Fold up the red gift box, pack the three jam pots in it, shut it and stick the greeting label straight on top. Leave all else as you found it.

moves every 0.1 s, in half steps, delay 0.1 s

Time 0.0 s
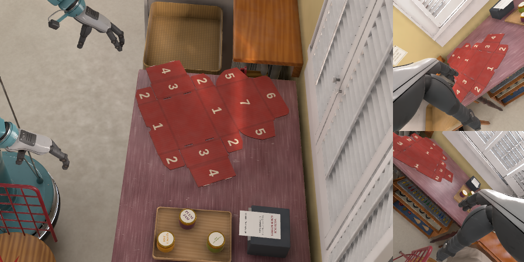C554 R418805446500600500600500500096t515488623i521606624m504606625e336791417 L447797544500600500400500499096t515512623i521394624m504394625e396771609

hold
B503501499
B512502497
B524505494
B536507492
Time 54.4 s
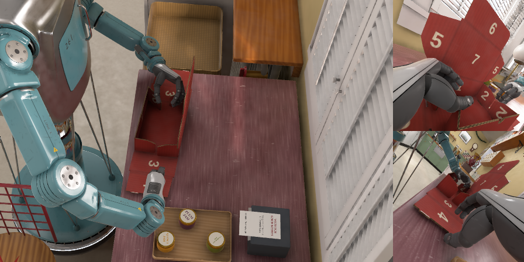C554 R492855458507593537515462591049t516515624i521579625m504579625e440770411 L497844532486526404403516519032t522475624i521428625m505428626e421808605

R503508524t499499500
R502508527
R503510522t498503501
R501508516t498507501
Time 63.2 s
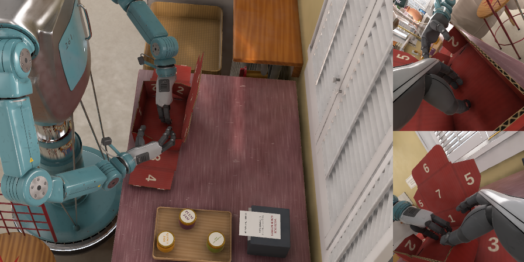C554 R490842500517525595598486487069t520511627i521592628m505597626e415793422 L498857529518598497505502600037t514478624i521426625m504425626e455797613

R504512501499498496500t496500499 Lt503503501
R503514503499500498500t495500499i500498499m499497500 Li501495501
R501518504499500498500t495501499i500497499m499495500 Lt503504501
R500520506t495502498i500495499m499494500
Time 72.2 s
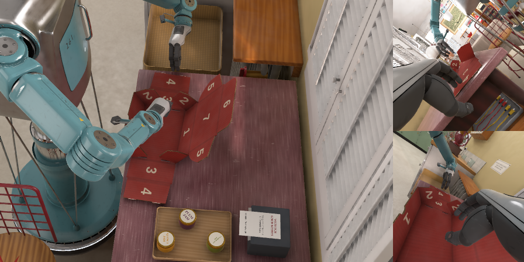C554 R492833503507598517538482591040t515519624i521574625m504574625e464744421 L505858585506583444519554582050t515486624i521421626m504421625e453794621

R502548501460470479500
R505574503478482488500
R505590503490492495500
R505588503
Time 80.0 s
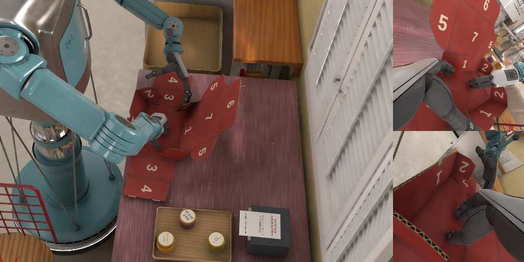C554 R493857503517598498524498597039t515520625i521573626m504574625e469757433 L498844537445525420420458542096t515525616i521382616m504381617e445800616

Ri500501499 L507504489
L486494531m500499500
L470486561m500498500
L460482577
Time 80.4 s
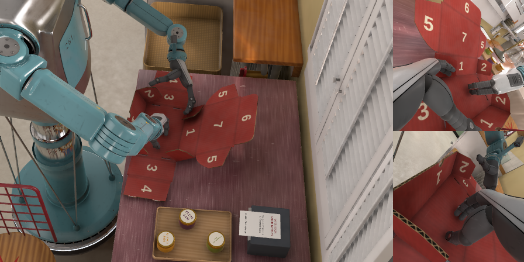C554 R493857503517599498524498597039t515520624i521574625m504574625e469757433 L498844538445525420419458542096t515526616i521382616m504381618e443799620

L461480572
Rt503497500 L476488545m500501500
L492496515
hold
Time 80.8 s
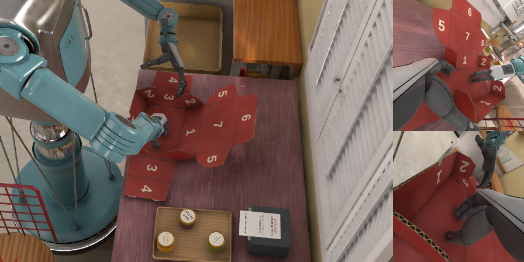C554 R493857503517598497524498597039t515520624i521574625m504574625e469757433 L491841550445525420419458542096t515525616i521382616m504380618e437796628

Rt503497501
Ri500501501
hold
hold
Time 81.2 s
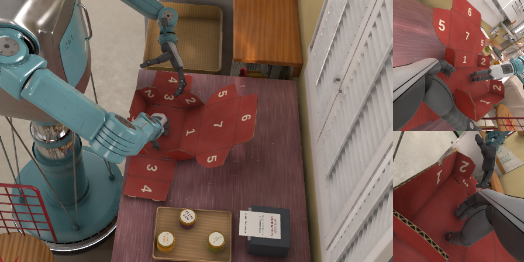C554 R493857503517598498524498597039t515520624i521574625m504574625e469757433 L491841550445525420420458542096t515526616i521382616m504381618e437796628

R499470498 L502460508519504480500t500495502i500504503m500505503e503468545
R499428498i501501500 L503426511535510458500t500492505i500510507m500508505
R503404495502500499500t499500500 L503434495531526445500t500488507i500511507m500512507
R497412482502498501500t498504500i500498500m500498500 L506468471523544443500i500512506m500512505
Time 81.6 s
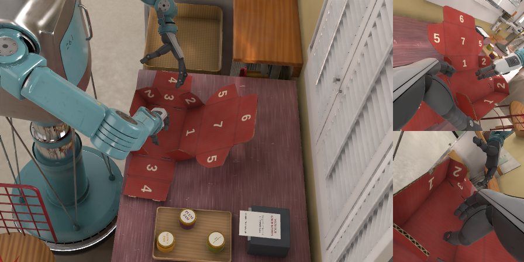C554 R493845503517598498525498597042t518517625i522575626m504574625e471746430 L492831551448552432414472543096t515519620i521389622m504388622e439788637

R494436454507496502500t498506499i499496499 L508490456520556442500t500492503i500507503m500505502
R490462426511494503500t499503500i499498500 L506498452518558440500t500494502i500504502m500504501
R486482404516492504500t499501500i500499500 L504498451518558440500i500502501m500506501
R484496390518490503500 L502498451518560440500t500495501i500505500
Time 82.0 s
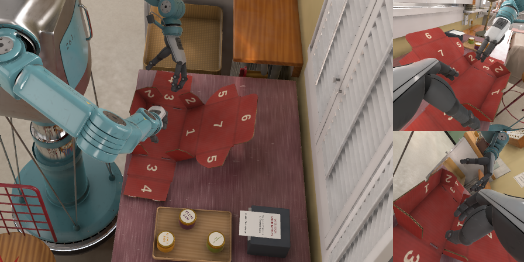C554 R491835489516599506521490597036t516521625i521572625m504572625e462738417 L494831543456581462433498574096t515510624i521397625m504397625e449790631

R484504386520490502500 L501500454518560440500t500492501i500504500m500505500
R485512388522490504500e417530439 L501500454518558440500i500505500m500504500
R487528393525492507500e422556455 L501500454518558440500t500495500i500505500m500504500
R484548398528494508500e439576477 L499504456516558441500t500494500i500508500m500507500
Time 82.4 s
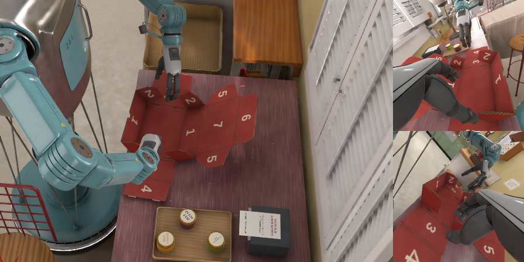C554 R488837466512596523514475596036t515521625i521572625m504572625e444744403 L495832534485598488473508596084t515502625i521403625m504403626e458790623

R486564412530496510500e467582502 L499518461514552448500t500496500i500505500m500510500
R491568434528498508500e499582523 L499534463512542457500t500496500i500505500m500505500
R495566462520500504500 L501560468508528472500t500496500i500505500m500504500
R499556484513500500500 L500580473504514486500t500496500i500504500
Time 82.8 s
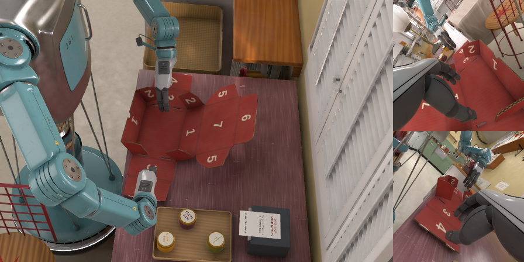C554 R485851452506591542515458589036t515521625i521572625m504572625e441761407 L496839526514599497506502600071t515497625i521411625m504411626e461791615

R499534496 L498586480
R500512500 L500580485499500498500t501488500i500507500m500505499
L500564494t500499500i500502500m500501500
L499546498i500499500
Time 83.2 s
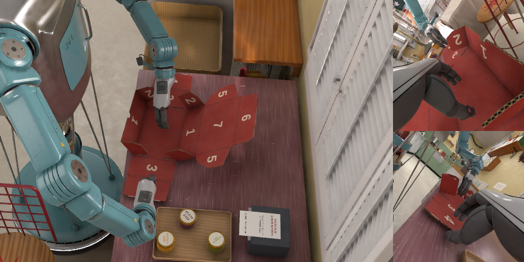C554 R485855452507590544514456588036t515521625i521572625m504572625e442765410 L496855523517599497508502600058t515489625i521416625m504415625e459795610

L500524500500500500500
hold
L501512504
Lt500501500i500499500
hold
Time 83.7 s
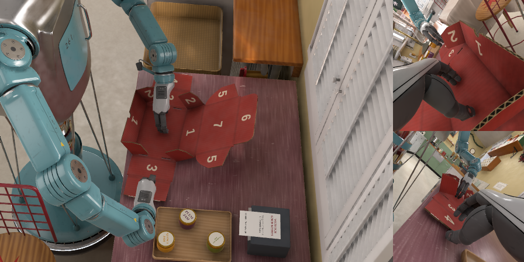C554 R485855452507590544514456589036t515521625i521572625m504572625e443765410 L496857522517599497508501600065t515493624i521414625m504413626e459796608

R503500503 Lt500501500i500498500
R503500510500502500500
R505502515
R505502515 Li501497500
R503502511
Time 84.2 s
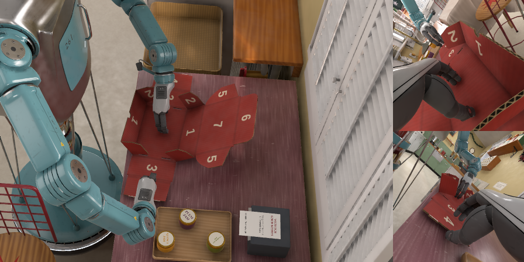C554 R486855454507590543515456589036t515522625i521572625m504572625e443765410 L496857522517599497508502600065t515494624i521414625m504413626e459796608

hold
R502496508496500501500 Li500496500
R502480512490500501500 L500512506
R503468518486500502500t500503499
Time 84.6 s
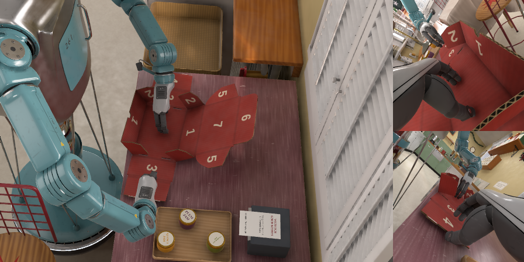C554 R486854455507591541515458590039t515518625i521572625m504572625e442762408 L496857522517598497508502600065t515494624i521414625m504413626e459796608

R504464522482500503500t500505499 Lt500501500
R505468524480500504500t500506499
R504470528480500504500t500507499 Li501498500
R505474532480498504500e514462498
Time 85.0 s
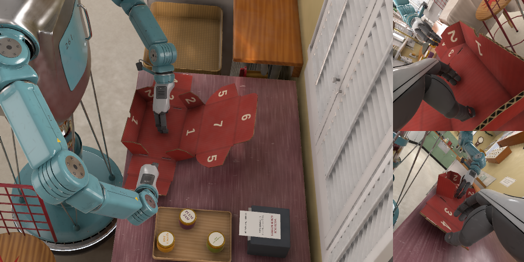C554 R487847458505596528516471594040t515517625i521572625m504572625e443752405 L496857522517598497508502600066t515494624i521412625m504413626e459796609

R507476536480498504500t501508499e520468504
R507480538480500504500t501509499e528468510
R508484539480500504500t501509499e537466518
R508488539478500504500t500504500e545464526
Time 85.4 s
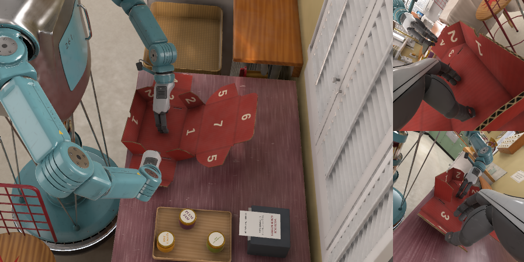C554 R488843465503599514517486598034t515523624i521572625m504572625e449745407 L496857522517598497507502600066t515494624i521412625m504413626e459796609

R507490538478500504500t500498501e550462533
R504484526490500503500t500495501i500501500m500501500e529474520
R501470504510500499500 Lt501500501i501499501
R496472474526500496500t500495500i500503500m500503500
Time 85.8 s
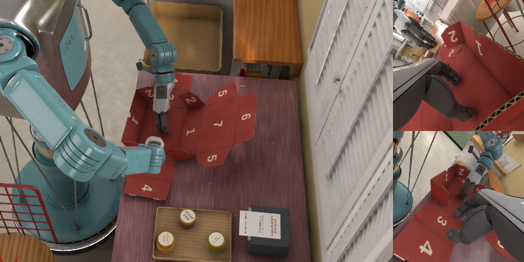C554 R489840471500600504516496599035t515522625i521572625m504572625e453740409 L497857523517598497507502600066t515494624i521412625m504413626e459796609

R492492444536500495500 Li501500500
R489520428540500494500t500496500i500504500m500504500 Li500497500
R489544428538500493500t500496500i500503500m500503500 Lt500492500i500502500m500502500
R491566442531500493500t500497500 Lt501484499i500507500m500505499
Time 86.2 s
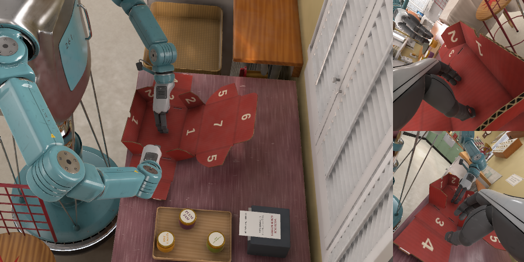C554 R487839460504596529516471594043t515518625i521576626m504576625e438754402 L496857522517598497508502600066t515494625i521412626m504413626e459796609

R495582462525500494500 Lt502477498i500513500m500507499
R498572480516502497500 Lt502479498i500513499
R500538492506502498500 Lt502491499i500509499m500501500
Lt501503500i500504499m500497500
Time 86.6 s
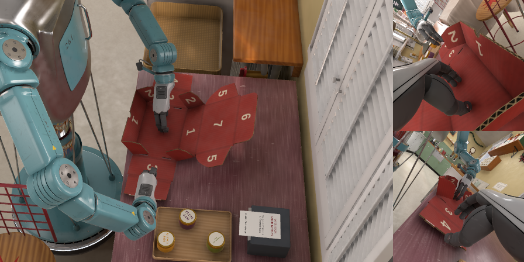C554 R486853454507590544515456588047t515516625i521577626m504577626e438767408 L496857522517598496508502600043t515477624i521418626m504420625e459796609

Lt500509501i500499500m500496500
Lt500511501i500498500m500496500
R499502498500500500500t500504500i500497500m500497500 Lt500513501i500496500
R498504488506498500500t500509500i500491500m500491500 Lt500513501m500498500
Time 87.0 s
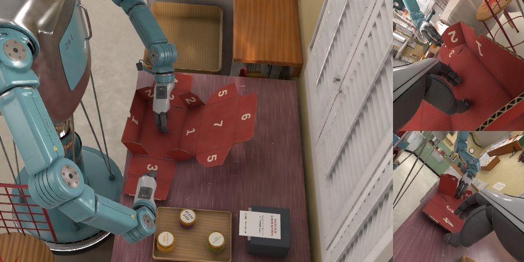C554 R486854454508590544515456588047t515516625i521577626m504577626e438767408 L496857522517598496508502600045t515478623i521420625m504416625e459796609

R495506476515498500500t500505500i500497500m500498500 Lt501512501i501495500
R493508471518498499500t501516497i500490498m500495498 Lt501511501
R492508473518500497500t500503500i500496500m500496500 Lt501511501m500499501
R493506475518500497500t500503500i500496500 Li500497501
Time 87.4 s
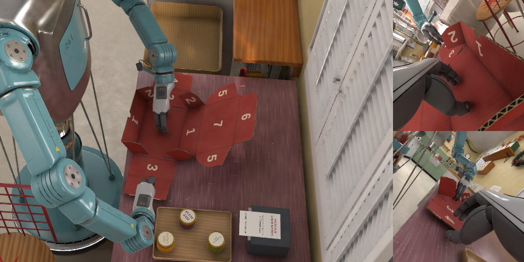C554 R485855450507586551514448584033t515524624i521571625m504572625e439771411 L496857522517598497508502600051t514482623i521416625m504414625e459796608

R493506475518500497500i500499501m500496501
R495504485t501509498i500494499m500497499
Rt502521494i499486496m500494498 Li500498500
R500502500500500500500t500498501i500501500m500499500
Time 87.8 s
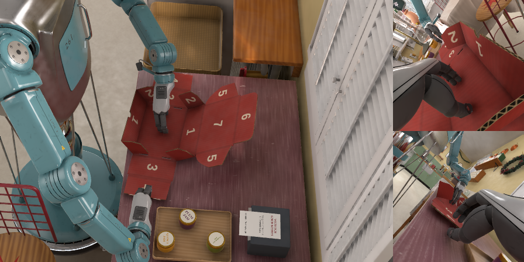C554 R483855446509579561513439578018t516532623i521564625m504566625e440779418 L496857522517598496508502600057t514486624i521415626m504413626e459796609

Rt499494502i500502501m500499501
Rt499494503i500502502m500497501
R502500499t499501501
Rt500504500i500496500m500495500
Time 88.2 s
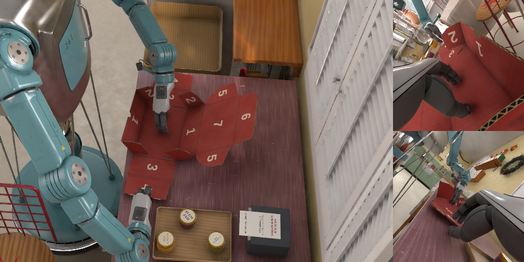C554 R483855446510579561513439578016t515532624i521562625m504563625e440779418 L496857522517598497508502600057t514486624i521415625m504413626e459796609

Rt500505500i500496500m500495500
Rt500505500i500496500m500495500
Rt500504500i500496500m500495500
Rt500504500i500495500m500495500
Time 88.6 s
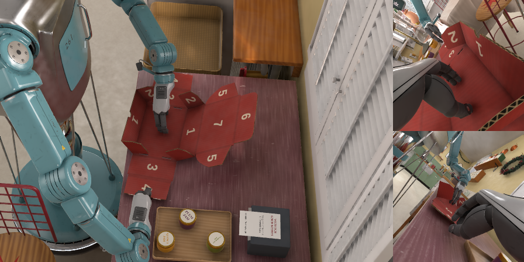C554 R483855445509579561513439578005t515537624i521557625m504557625e440779418 L496857522517598497508502600057t514487624i521415625m504413626e459796609

Rt500504500i500495500m500495500
Rt500504500i500495500m500496500
R501500502t500505499i500497499m500498499
R501504510t501516493i499489495m501494497
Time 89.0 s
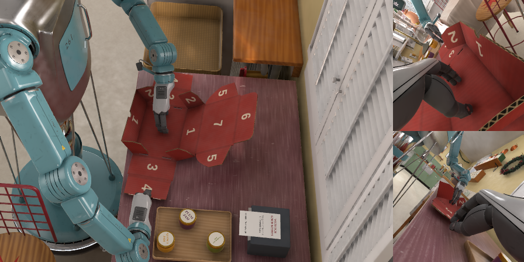C554 R483855446509579561513439578000t515541625i521553626m504551626e440779418 L496857522517598497508502600057t514487624i521415625m504413626e459796609

R504506520t502521491i499486494m501493496
R506508525t501511496i500492497m500496499
R506504525498500501500t500501500i500498500m500500501
R505488524492500502500
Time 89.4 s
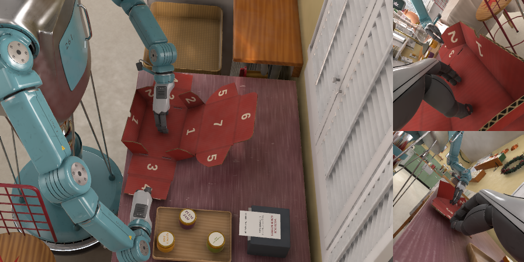C554 R484856449509579560513439578000t514543624i522550625m504549624e440779417 L496857522517598497508502600059t514488624i521416625m504413626e459796609

R504470522482500503500i500501500
R506460525478500503500t501504498
R507460529476500503500
R507462536475500506500i501502501
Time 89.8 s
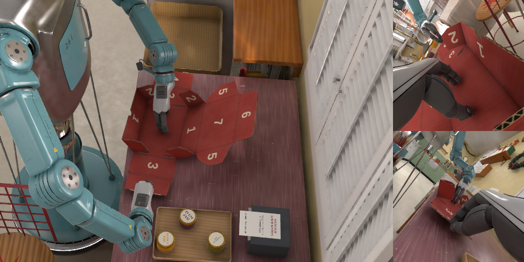C554 R484851452508587549514450586000t514540624i521548624m505548625e436765406 L497857523517598497508502600061t513492624i520417625m504413626e459796609

R508466539475500506500m500501500e506442477
R507472544476498505500t500504498i501503501
R508478546476498505500
R507484550474500504500i501505502
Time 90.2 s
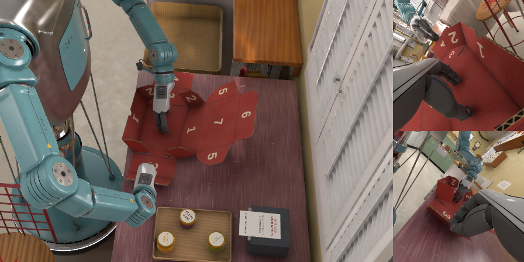C554 R485844459505595532515468593000t514539624i521546623m505548624e438754403 L497857523517598497508502600062t513492624i520417625m504413626e459796609

R507490552474500504500t501504499
R507496552475500506500
R507504550475500506500t500504499
R506512548475500506500i501505502
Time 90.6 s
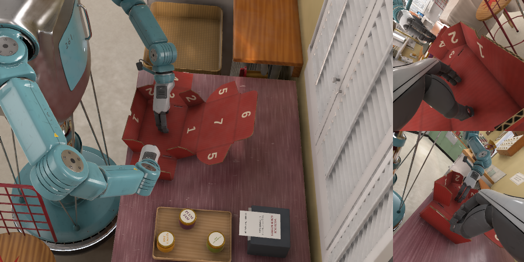C554 R487841468502599514516486598000t514539624i522547624m505548624e449745407 L497857523517598497508502600062t513492624i520416625m504413626e459796609

R506516542475500506500
R503514522
R499510502
R494504481506500498500
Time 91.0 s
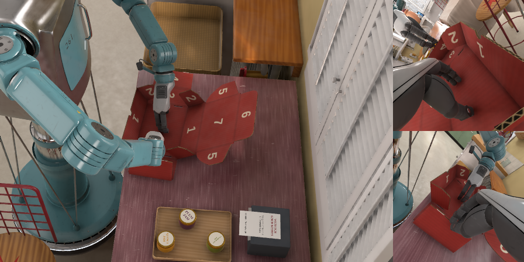C554 R488842475500600501516499599000t514541623i522551625m505549625e459739415 L497857523517598497508502600062t513491624i521416625m504413626e459796609

R491502463516500497500
R491502450522500497500
R490504445524500497500
R489500443522500496500t499497500i501505501m500505501
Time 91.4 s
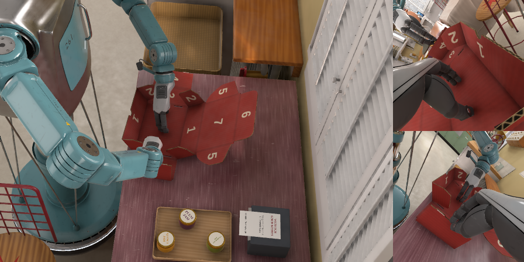C554 R487840469501599513516487598000t514541623i522551625m505549625e445747405 L497857523517598497508502600062t513492624i520416625m504413626e459796609

R491492442522500496500i500505500
R496492447522500496500t499489501i500511501m500510501
R500502452522500497500t500485501i499514500m500514500
R504512459522500497500t501482500i499517500m500514499
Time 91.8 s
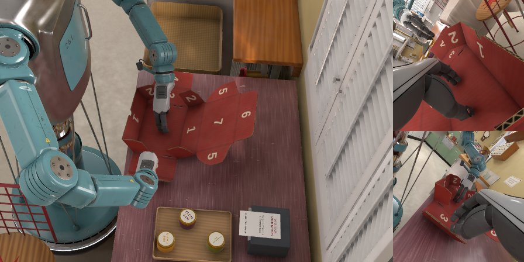C554 R485839458504596528515471595009t513534624i523559626m505557626e436752401 L497857523517598497508502600062t513492624i520416625m504413626e459796609

R506518465522500496500t501483500i499517500m500518500
R504514480i499511500
R502506493504500499500
hold
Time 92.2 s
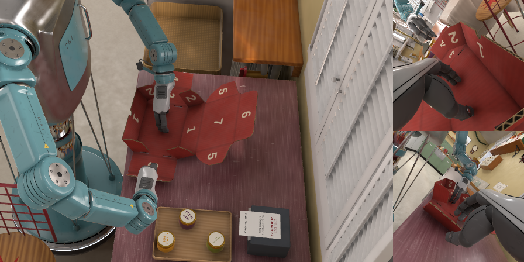C554 R486842452506592540514460590046t514516624i521578626m504576625e435757402 L497857523517598497508502600062t513492624i520416625m504413626e459796609

Rt501500501
hold
R502508512510500491500t501501500
R503520530528498475500
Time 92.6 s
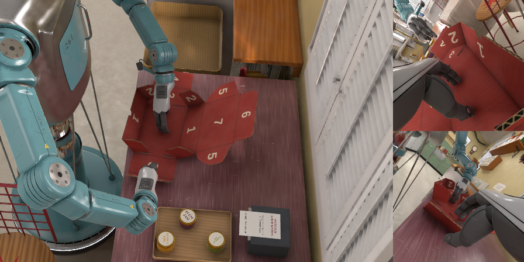C554 R486842453509590542513457589048t515515625i521578626m504577626e435758403 L497857523517598497508502600062t513492624i520416625m504413626e459796609

R504532543536496468500t500499500i500501500m500501500
R508536546534498473500t500499500
R508538546526498484500m500502500
R508538546519498492500t500499500
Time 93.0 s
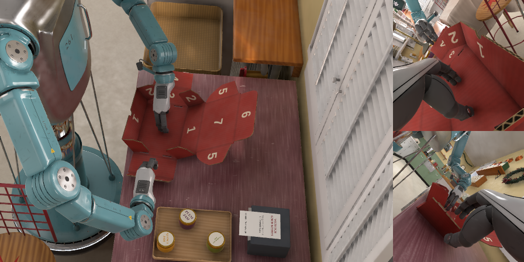C554 R488848463523575562502436577049t515515625i521579626m504579626e437773411 L497857523517598497508502600062t513492624i520416625m504413626e459796609

R508530546511498497500t500496500i500503500m500504500
R508516546
R507502544502500499500i500503500
R508490541
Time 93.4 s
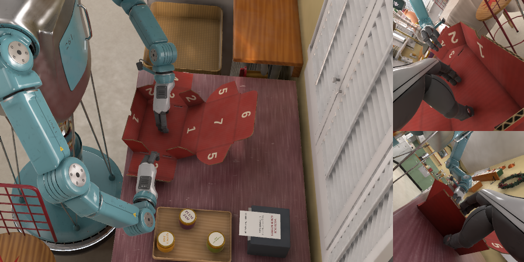C554 R489852473524571566500432573056t514511624i521582626m504582626e440779417 L497857523517598497508502600062t513492624i520416625m504413626e459796609

R505480538504500499500t501496500i500505500m500505500
R505466532508498500500t501497500
R505458524512498498500t501496500i500506500m500506500
R504456522514498498500t500496500i500505500m500505500
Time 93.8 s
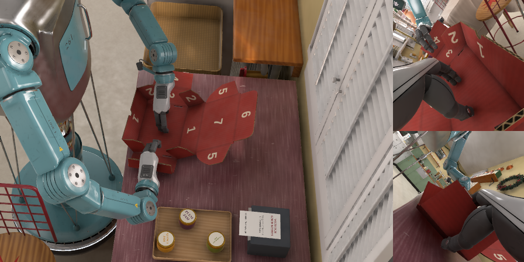C554 R490846480524567570499428570069t516503624i521587626m504587626e439777416 L497857523517598497508502600062t513492624i520416625m504413626e459796609

R504458526516496497500t500496500i500506500m500506500e506494498
R505460530518496497500t500496500i500506500m500506500e509498503
R504464534518496497500t500496500i500506500m500506500e509504510
R505472538518496499500t499494500i500507500m500507500e508510514
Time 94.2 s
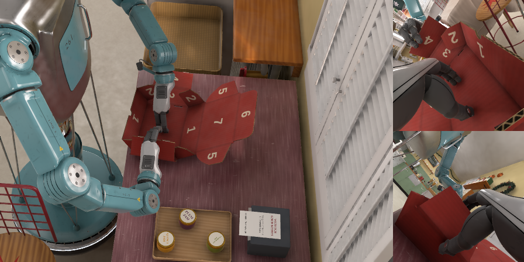C554 R491837486523558578496421561085t516495624i521594626m504594626e441777416 L497857523517598497508502600062t513492624i520416625m504413626e459796609

R506480542514498498500e509512516
R507488544508500500500
R507492536504500499500t500502501
R504498520t500504501
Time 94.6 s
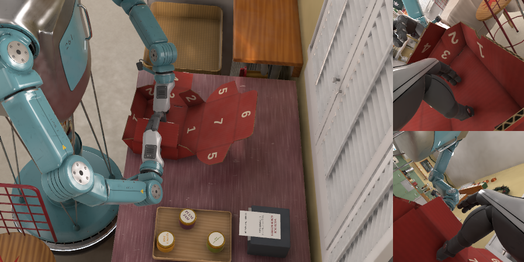C554 R492833494523553582495417555096t515488623i521600626m504599626e442779419 L497857523517598497508502600062t513492624i520416625m504413626e459796609

R500504492t500506502
R495508462t500507502
R491514442t500506501i500499500m500499500
R491516434t500507502i500497501m500498500
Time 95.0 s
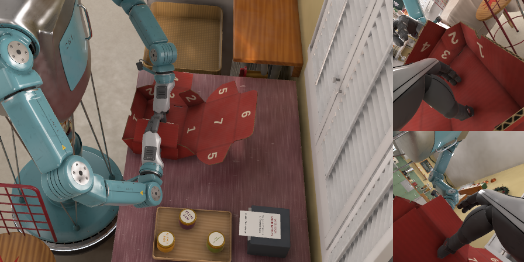C554 R491834488523552582494417555091t515494625i521599626m504599626e441778418 L497857523517598497508502600062t513492624i520416625m504413626e459796609

R489514436496500501500
R490506440490500503500t500505501i500496500m500498500
R491492450484502503500t500505501m500498500 L499490502
R493474464478504504500t500504501i500497500m500498500 L499452502
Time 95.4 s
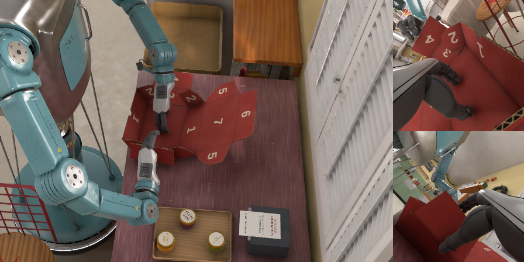C554 R489836476523558578496420560081t515500626i521594626m504597626e438775413 L496857523517599497508501600063t514492624i521414625m504413626e459796609

R495460476470506505500t500494498i500503499 L502418501t501502500m500499500
R497454489464506505500t500499498i500499499m500496500 L499408504499498502500i500499500
R496454501456506507500t500503498i500493499m500495500 L500420513495490512500t500503500i500498500m500498500
R499458511450508509500t500508499i500491500 L501442525490478528500i500498500
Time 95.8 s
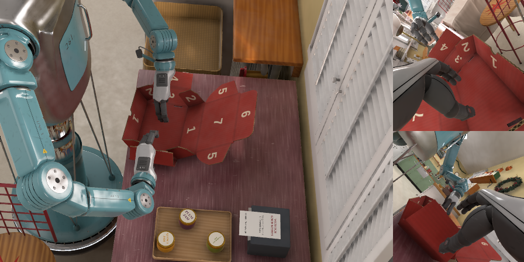C554 R488828472523577560502438579077t515500625i521592626m504593626e432759402 L496839524514599496505503600066t515494624i521413626m504412626e462792613

R501464525448510509500t500510500i500490500m500492500 L501464539484466543500t500504500i500496500m500496500
R504470541450510509500t500504500i500495500m500495500 L500482550480458552500
R508478556455512509500t500507500i500493500m500492500 L500492554479454554500t500504500i500496500m500496500
R513486571462512507500t500509500m500489500 L499496552479454554500t500503500i500497500m500497500
